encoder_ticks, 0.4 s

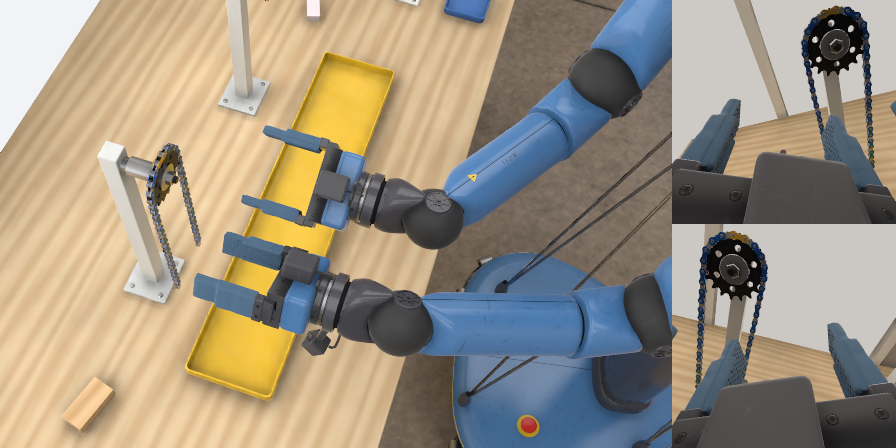R joints -47 23 71 -87 -59 59, 633 107 297, 98 -19 0, -17 -88 45, 80. L joints 12 3 99 65 -26 -89, 662 250 296, 98 -19 -1, -18 -87 -45, 80. Torso joints 769. Camera 515 649 1157, 2 -48 -88, -99 -12 5
1508,2311,2851,1053,1381,2716,80,2185,2077,3172,2782,1754,1033,80,769

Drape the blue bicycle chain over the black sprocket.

1480,2282,2894,1054,1350,2704,80,2209,2038,3216,2802,1730,1016,80,769
